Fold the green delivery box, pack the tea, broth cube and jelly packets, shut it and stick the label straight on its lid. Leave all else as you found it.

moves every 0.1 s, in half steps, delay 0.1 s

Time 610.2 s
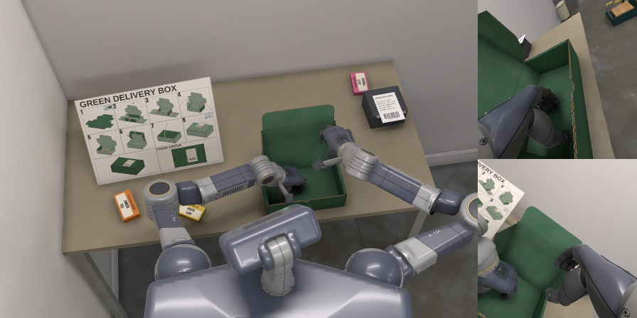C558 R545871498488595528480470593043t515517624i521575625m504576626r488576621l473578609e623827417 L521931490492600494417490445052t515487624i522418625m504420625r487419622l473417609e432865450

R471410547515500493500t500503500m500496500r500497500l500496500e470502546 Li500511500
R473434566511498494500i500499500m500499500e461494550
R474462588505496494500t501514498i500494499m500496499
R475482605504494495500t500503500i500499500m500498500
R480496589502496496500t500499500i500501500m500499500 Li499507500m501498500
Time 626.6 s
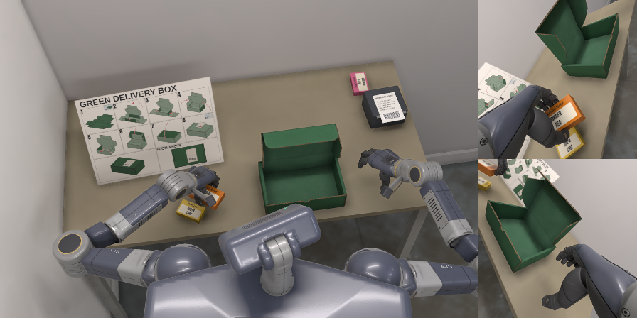C558 R582902488490599513440483579078t515500624i521593626m504593625r488594622l473595607e632855390 L465905478499600500453499412051t515486624i521420625m504420625r488421622l472423610e388852415

L621484493502466499500e587514630
L622484495502466499500e609514629
L623490499500466500500e630512620
L624496504500468500500e643510602
L623500509502472499500e648506578
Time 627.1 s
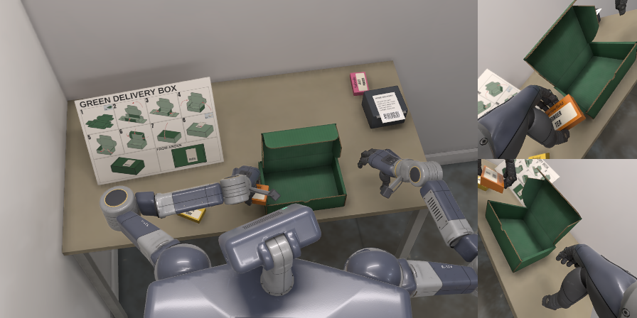C558 R582902488490599513440483579078t515500624i521593626m504593625r488594622l473595607e632855390 L498902477499600500483500401051t515486624i521420625m504420625r488421622l472423610e419855448

L621502516500474497500e647500557
L618504526499478498500e642498537
L617506531500482500500e637498521
L615508535502484499500e632494507
L606512540502486499500e620492496
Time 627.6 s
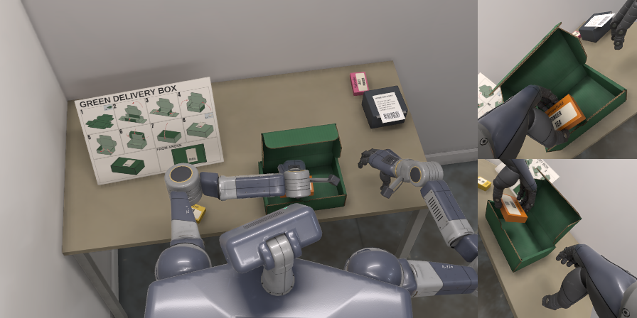C558 R582902488490599513440483579078t515500624i521593626m504593625r488594622l473595607e632855390 L532903484499600499506499400051t515486624i521420625m504420625r488421622l472423610e458855457

L571528556502490499500
L534540567
L508530547502498499500
hold
hold
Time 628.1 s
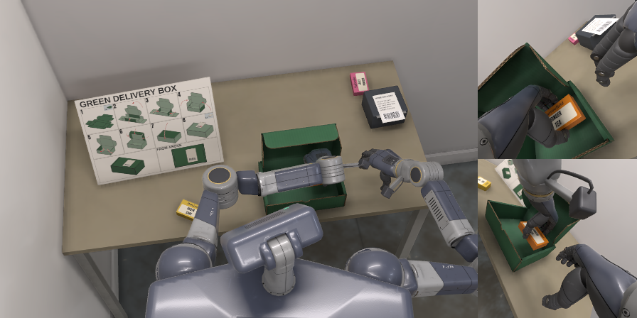C558 R582902488490599513440483579078t515500624i521593626m504593625r488594622l473595607e632854390 L546911497499600499513499401051t515486624i521420625m504420625r488421622l472423610e472856455

hold
hold
hold
hold
L494498499
hold
